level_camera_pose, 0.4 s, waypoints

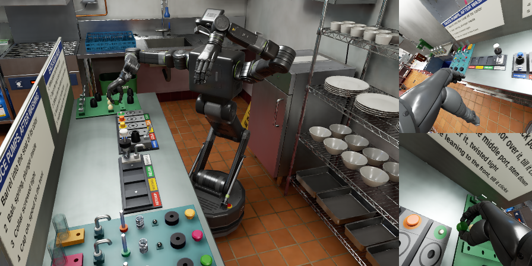R -460 699 1561, 0 100 1, -99 0 -14, 17, tips 14 31 124, 25 64 125, 6 62 125, -10 43 56, -22 42 51. L 26 430 1226, 0 100 0, 50 0 86, 96, tips 15 12 123, 21 -106 124, 4 -106 125, -13 -107 122, -28 -104 102. Base. Camera 1705, 1 50 87, 100 -2 0
R385675640500600501401500486017t500500500i500500500m500500500r500500500l500500500 L507608557500600500550500586096t500500500i500500500m500500500r500500500l500500500 B500500500

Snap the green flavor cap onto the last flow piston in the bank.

R392681632500600501401501484002t503517495i498490497m500494498l501499500 L507608556500600500550500586096
